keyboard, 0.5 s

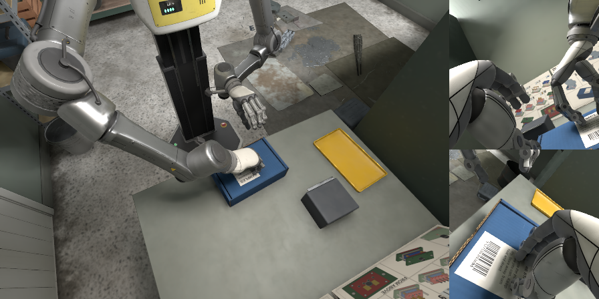R 44 679 327, 5 100 2, 90 -6 44, 26, tips 15 30 134, 25 72 136, 7 72 135, -11 72 131. L 70 618 462, 33 61 -72, -36 78 51, 56, tips 13 -15 134, 25 -87 135, 6 -87 135, -11 -87 131. Base. Camera 766, -3 86 51, 100 3 0

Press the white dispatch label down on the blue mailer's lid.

R> a25 r10 w46 k2 l1 L> a1
